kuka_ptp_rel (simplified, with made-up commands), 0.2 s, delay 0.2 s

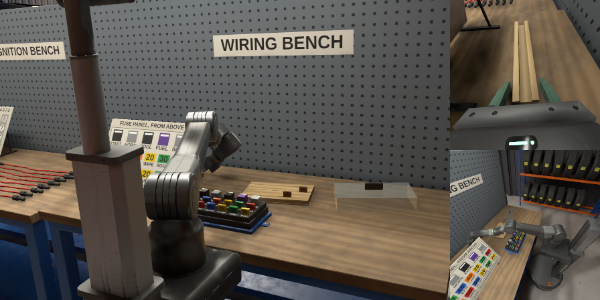R joints -20 87 12 52 71 94, 788 402 20, -4 78 -63, 100 5 0, 63. Torso joints 541. Base. Camera -820 -650 659, 84 47 -27, 47 -88 -6

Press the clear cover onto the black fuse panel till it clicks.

PTP_REL {A1 1.73, A2 -2.73, A3 3.06, A4 0.15, A5 1.15, A6 -1.37}
